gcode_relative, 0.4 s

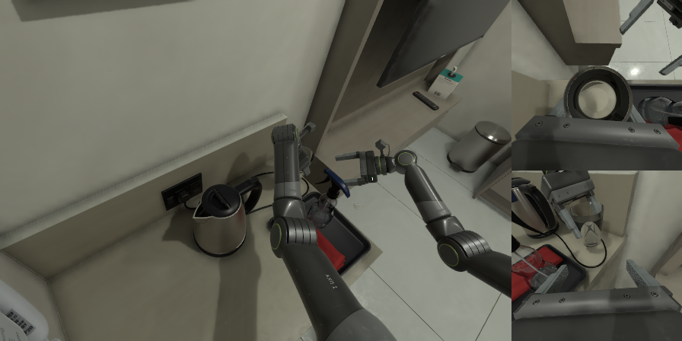R 713 8 840, 26 82 -50, 95 -31 0, 110. L 743 148 839, 24 -46 -86, -89 -46 0, 77. Camera 148 446 1531, 63 -15 -76, -10 -99 11

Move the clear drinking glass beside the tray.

T1 G91 G1 X0.3 Y-0.2 Z-0.3
T2 G91 G1 X-2.9 Y-7.4 Z-48.1 A0.0 B0.2 C-3.0 S74.0
